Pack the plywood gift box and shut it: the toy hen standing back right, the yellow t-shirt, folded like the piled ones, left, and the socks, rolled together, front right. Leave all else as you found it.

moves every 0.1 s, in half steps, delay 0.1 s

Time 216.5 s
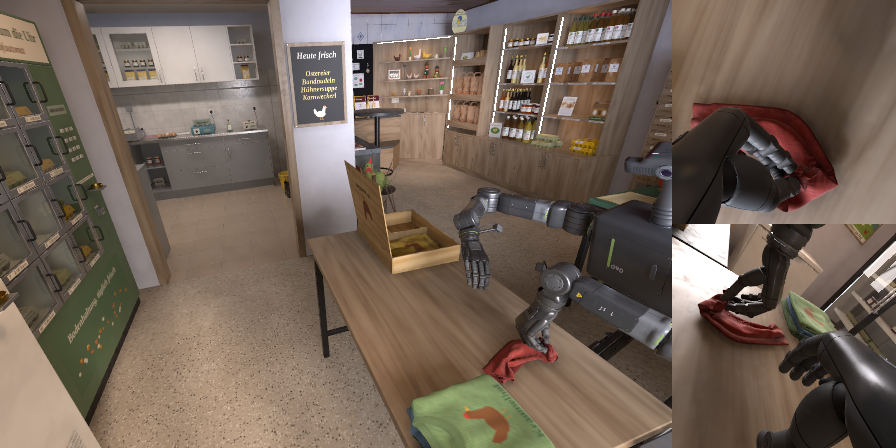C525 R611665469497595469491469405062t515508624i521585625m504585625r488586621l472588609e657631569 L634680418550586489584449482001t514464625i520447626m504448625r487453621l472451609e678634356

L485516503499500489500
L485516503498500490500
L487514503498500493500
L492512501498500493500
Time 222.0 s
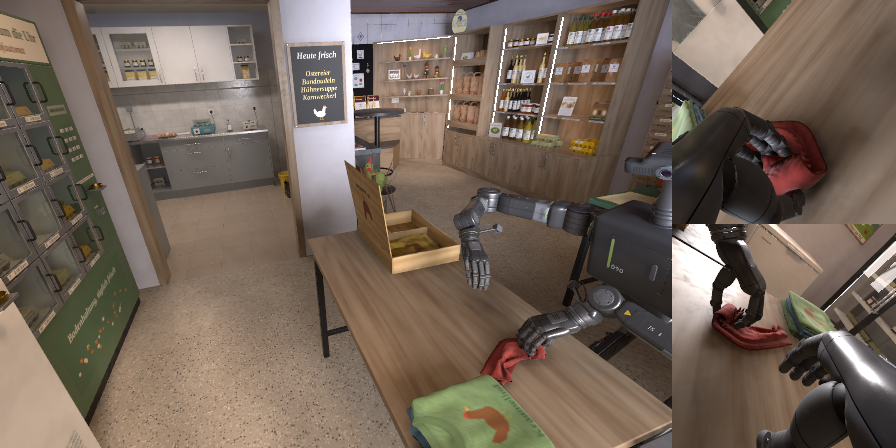C525 R611665469497595469491469405062t515508624i521585625m504585625r488586621l472588609e657632569 L632686419485599502598516487030t515476624i521432625m504431625r487433622l472429610e693647341

L507498498500502497500t500492499i500503499m500501500r500503500l500505500
L508498499500502497500t500501500i500501500m500500501r500500499l500500499
Lt500496499i500503500m500502500r500503500l500503500
Lt500501500i500499500r500497500l500497500
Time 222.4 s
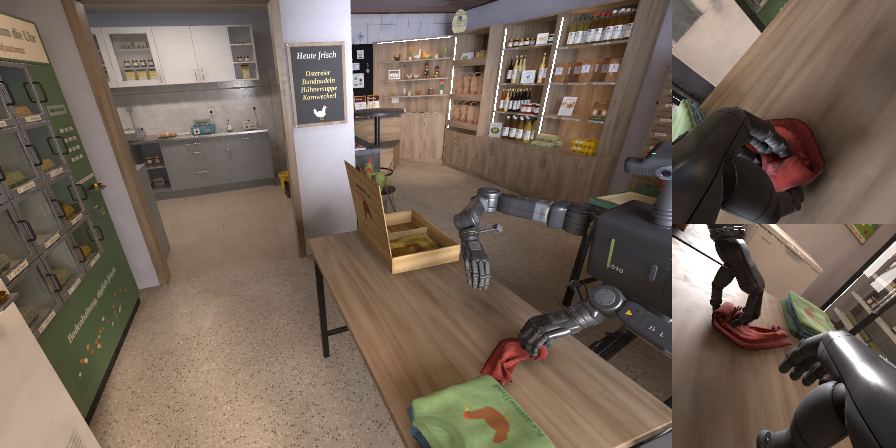C525 R611665469497595469491469405062t515508624i521585625m504585625r488586621l472588609e657632569 L633686419486599502598514486026t515474624i521433625m504431626r487434621l472432609e694647341

Lt500496500i500501500r500503500l500503500
Lt500501500i500499500m500501500r500497500l500497500
hold
Lt500502500
hold
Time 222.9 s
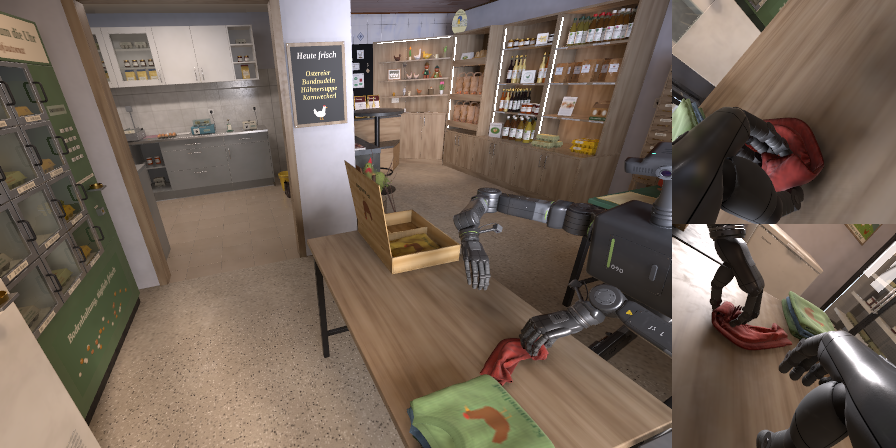C525 R611665469497595469491469405062t515508624i521585625m504585625r488586621l472588609e657632569 L633686419486599502598514486026t515474624i521433625m504433625r487432622l472430609e694646341

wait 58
L504496498t500497500i500503500m500504500r500505500l500505500
L507496498500500497500t500496500i500504500m500505500
L507496498i500504500m500505500r500506500l500506500
L506496499499500494500t500497500i500504500m500505500r500506500l501506500
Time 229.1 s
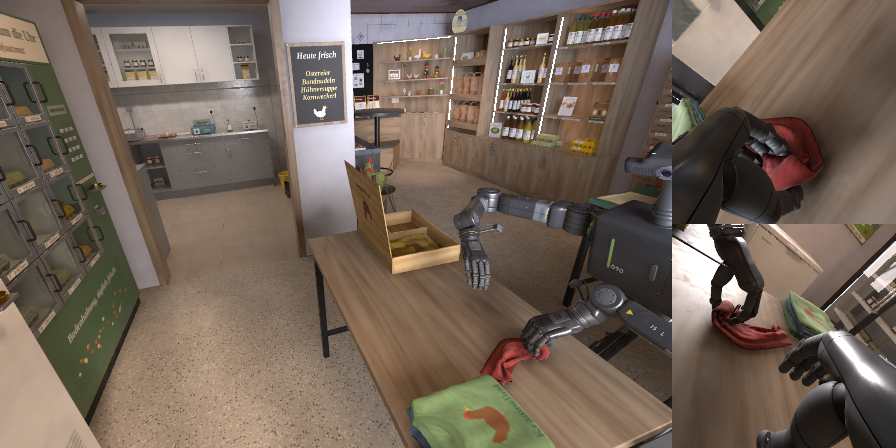C525 R611665469497595469491469405062t515508624i521585625m504585625r488586621l472588609e657632569 L634685419487599502598513486019t515471624i521436625m504437625r487437622l472435609e694646341

L506496499t500497500i500504500m500505500r500506500l501506500
L507496498498500496500i500504500m500505500r500506500l500506500
L507498498500500497500t500497500i500505500m500505500r500506500l500506500
L507496498500500497500t500496500i500505500m500505500r500506500l500506500
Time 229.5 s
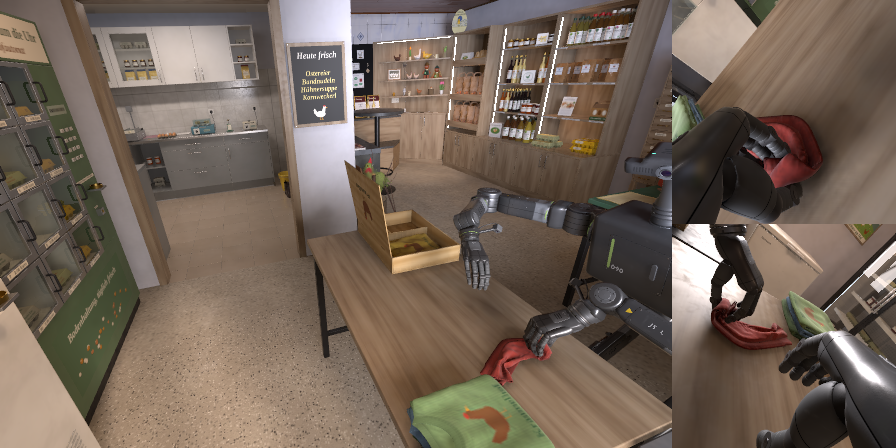C525 R611665469497595469491469405062t515508624i521585625m504585625r488586621l472588609e657632569 L635685419490600501599510486011t515468624i521441625m504443625r487444622l472443610e693645341

L507496498501498496500i500505500m500505500r500506500l500506500
Lt500495500i500506500m500506500r500506499l500506500
L504498498500500497500t500495500i500506500m500506500r500505499
Lt500494500i500507499m500507499
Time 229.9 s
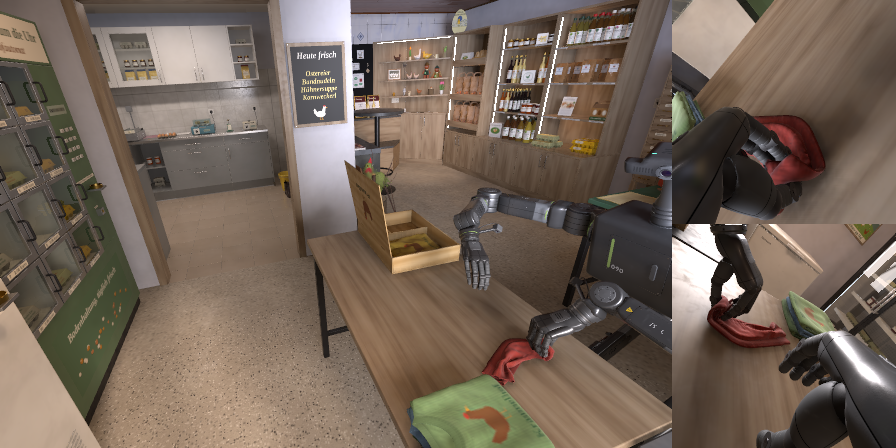C525 R611665469497595469491469405062t515508624i521585625m504585625r488586621l472588609e657632569 L636685419493600501599507486006t515467625i521445627m504448627r487451622l472450610e693645341

Lt500497499i500508498
Lt500490498i499507498
Lt501483495i499509497m501506497
Lt502478493i498511496m501506496
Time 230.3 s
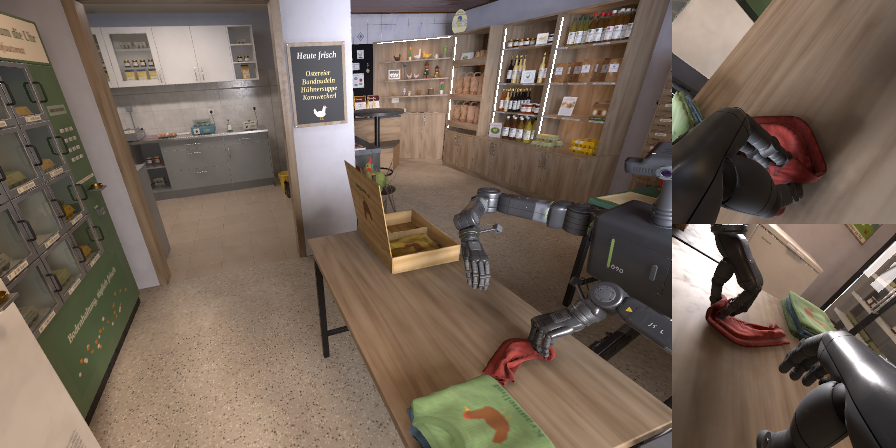C525 R611665469497595469491469405062t515508624i521585625m504585625r488586621l472588609e657632569 L636685419493600501599507486004t515467625i522448626m504449627r487453621l472451610e693645341

Lt502478493m501507496
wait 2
L509496502500498497500
L516492506498498496500e493488505
L524490509498496496500e489486507
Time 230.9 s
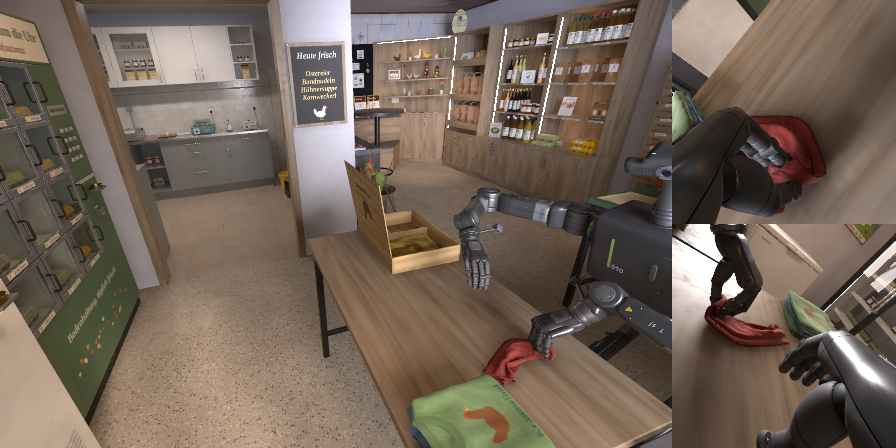C525 R611665469497595469491469405062t515508624i521585625m504585625r488586621l472588609e657632569 L637685419495600501599505487003t514467625i521448626m504449627r487453621l472451610e692644341

L528492510498496496500
L532496511499494494500
L532496511501492496500
L534498513500492497500
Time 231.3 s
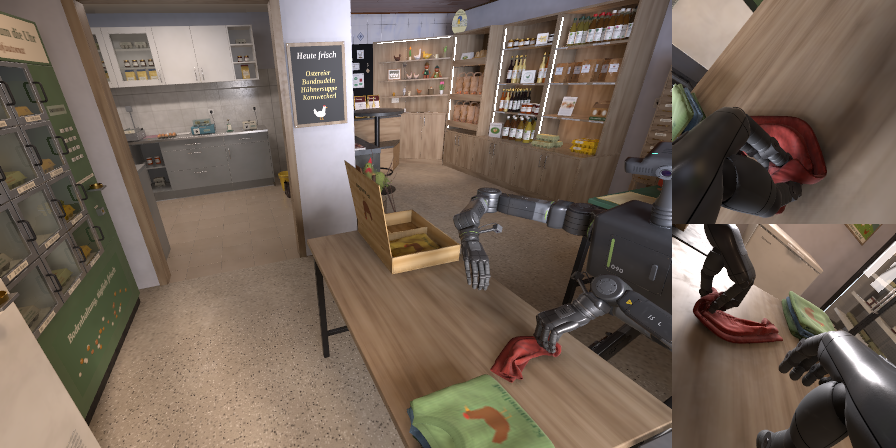C525 R611665469497595469491469405062t515508624i521585625m504585625r488586621l472588609e657632569 L643684422498600500600502491003t514467625i521448626m504449627r487453621l472451610e690643343

L532498511500492497500
L532498511500494497500
L531498513500494497500
L526498509500494497500
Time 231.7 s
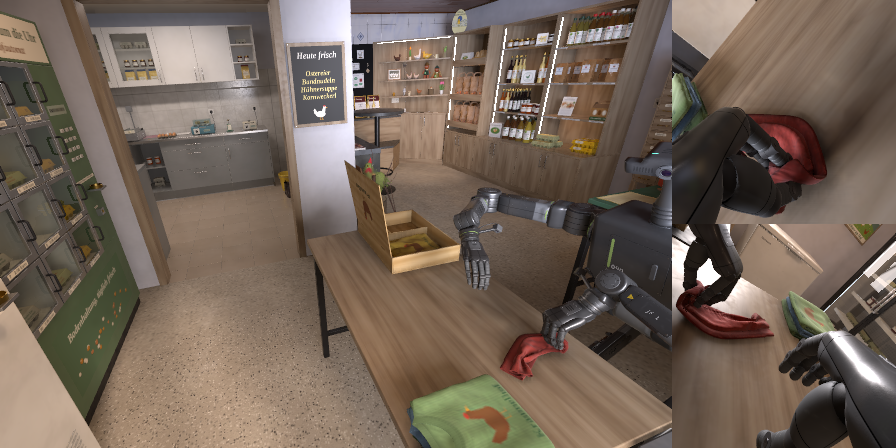C525 R611665469497595469491469405062t515508624i521585625m504585625r488586621l472588609e657632569 L649684424499600500600501496003t514467625i521448626m504449627r487453621l472451610e688644345

L520498507
L513498503500498500500
hold
hold
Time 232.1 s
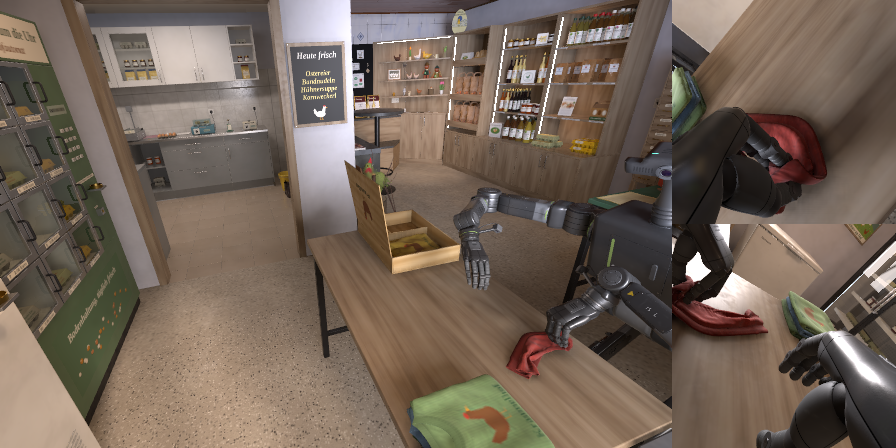C525 R611665469497595469491469405062t515508624i521585625m504585625r488586621l472588609e657632569 L651684425500600500600500498003t514467625i521448626m504449627r487452621l472451610e687644346

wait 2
L500496500500498497500
L500494500501498496500
L498494499499498494500
L497494497501498493500
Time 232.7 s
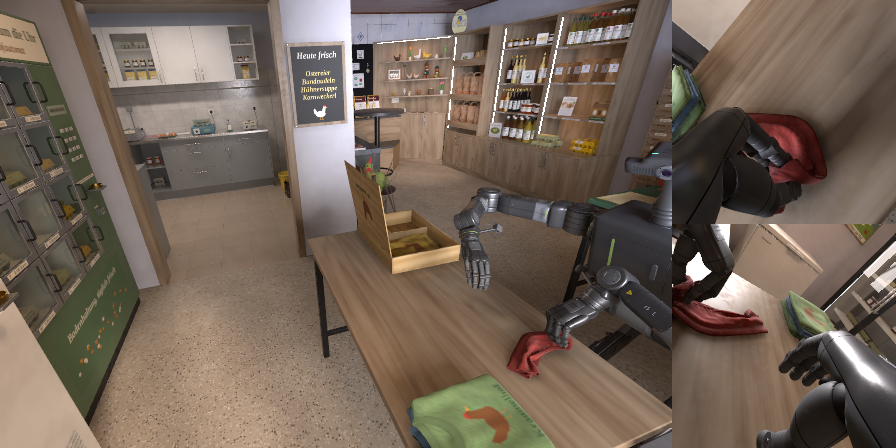C525 R611665469497595469491469405062t515508624i521585625m504585625r488586621l472588609e657632569 L651683426502600500600498499003t514467625i521448626m504449627r487453621l472451610e686644347

L498492499499498492500
L498492499499498492500
L498492499501498493500
L498494499501498493500
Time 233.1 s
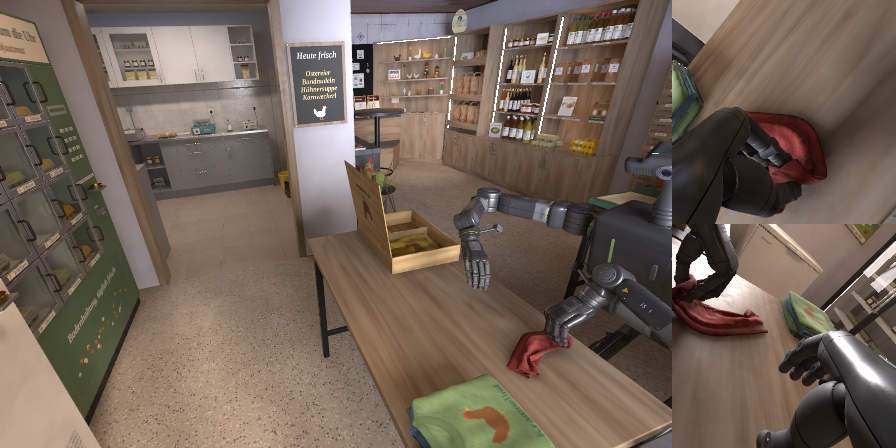C525 R611665469497595469491469405062t515508624i521585625m504585625r488586621l472588609e657632569 L651682425508600500600492500003t514467625i521449626m504449627r487453621l472451610e685643348

L497494497501498493500
L497494497499498492500
L498494499501498490500
L497494500499498492500
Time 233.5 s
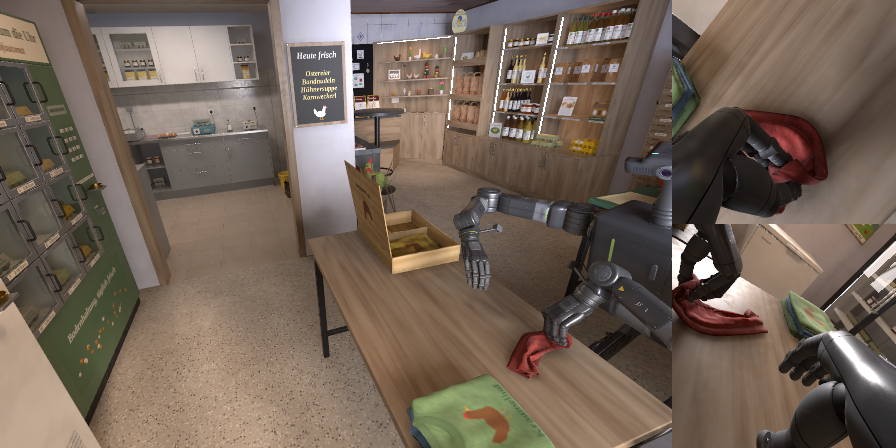C525 R611665469497595469491469405062t515508624i521585625m504585625r488586621l472588609e657632569 L650681425513599500599487501003t514467625i521449626m504449627r487453621l472451610e684642349

L498494499501498493500
L497494497501496493500
L497496497501496493500e497490503
L497496500499498492500
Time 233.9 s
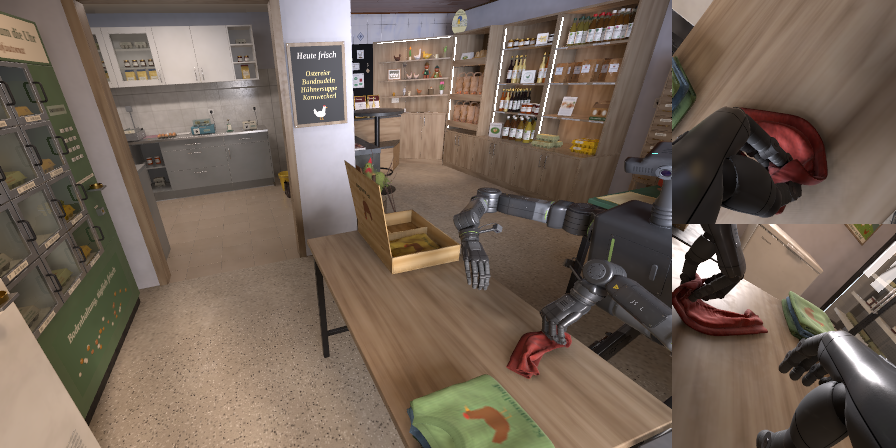C525 R611665469497595469491469405062t515508624i521585625m504585625r488586621l472588609e657632569 L649681425519598501598481503003t514467625i521449626m504449627r487453621l472451610e684641349

L498494499501498490500
L498496499501498490500
L497496497501498493500
L496496499501500493500
